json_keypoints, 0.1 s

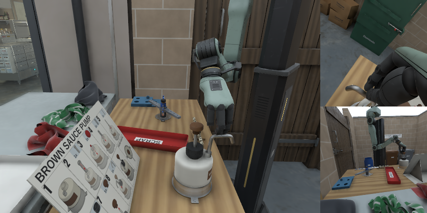R -85 425 227, -6 -5 -100, -65 76 0, 0, tips 19 50 148, 30 61 149, 8 61 149, -13 48 76. Base. Camera -317 974 531, 62 -69 -38, -74 -67 1
{"arm": {"points": [-78.0, 431.9, 346.1, -78.7, 417.6, 226.6, -91.6, 432.9, 226.5], "thumb": [19.4, 50.1, 147.8], "index": [30.2, 60.7, 149.4], "middle": [7.9, 60.6, 149.0], "ring": [-13.4, 48.5, 75.8]}, "base": [0.0, 0.0, 0.000]}

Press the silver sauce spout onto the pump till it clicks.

{"arm": {"points": [-78.5, 434.1, 338.9, -79.6, 418.7, 219.5, -92.4, 434.1, 219.3], "thumb": [19.4, 51.1, 147.9], "index": [30.3, 59.7, 149.5], "middle": [7.9, 58.8, 148.2], "ring": [-13.4, 48.5, 72.8]}}
